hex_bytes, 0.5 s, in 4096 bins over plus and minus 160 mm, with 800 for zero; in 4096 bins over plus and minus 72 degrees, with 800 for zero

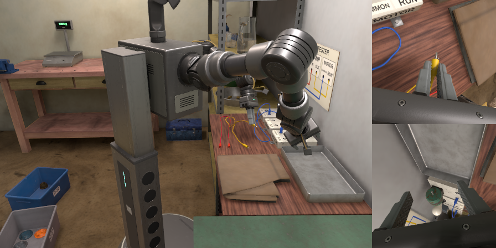R 442 517 950, 49 67 56, -82 57 4, 77. L 298 559 1228, 10 86 -50, -59 -35 -73, 11. Base. Camera 672, -1 41 91, 100 3 0

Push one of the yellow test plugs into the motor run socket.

8008008008008008004DDA1D7F573C8458C82E5FFF800800800
